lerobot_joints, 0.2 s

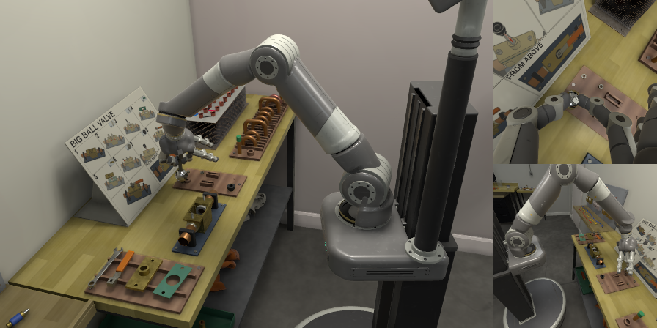R joints 19 33 -5 94 -48 47 151, 621 -364 95, 9 -49 -86, -95 -31 7, 6, tips 0 -18 175, 30 118 163, 0 12 177, -30 118 163. Torso joints 666. Base. Camera 306 1044 932, 5 -85 -52, -100 -3 -4
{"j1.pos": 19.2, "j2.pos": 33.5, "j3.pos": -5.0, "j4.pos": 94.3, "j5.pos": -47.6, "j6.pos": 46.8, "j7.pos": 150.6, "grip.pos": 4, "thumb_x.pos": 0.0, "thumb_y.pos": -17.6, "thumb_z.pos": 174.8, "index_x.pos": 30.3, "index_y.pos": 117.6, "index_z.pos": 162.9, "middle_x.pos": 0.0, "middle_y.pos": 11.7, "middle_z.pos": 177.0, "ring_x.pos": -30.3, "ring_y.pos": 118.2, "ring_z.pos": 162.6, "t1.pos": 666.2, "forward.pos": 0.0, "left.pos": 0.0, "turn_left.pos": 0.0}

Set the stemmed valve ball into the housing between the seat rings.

{"j1.pos": 19.3, "j2.pos": 32.7, "j3.pos": -4.9, "j4.pos": 94.1, "j5.pos": -47.4, "j6.pos": 47.8, "j7.pos": 149.5, "grip.pos": 0, "thumb_x.pos": 0.0, "thumb_y.pos": 3.8, "thumb_z.pos": 164.5, "index_x.pos": 30.3, "index_y.pos": 109.9, "index_z.pos": 168.7, "middle_x.pos": 0.0, "middle_y.pos": -20.1, "middle_z.pos": 158.8, "ring_x.pos": -30.3, "ring_y.pos": 110.1, "ring_z.pos": 168.7, "t1.pos": 666.3, "forward.pos": 0.1, "left.pos": 0.0, "turn_left.pos": 0.0}
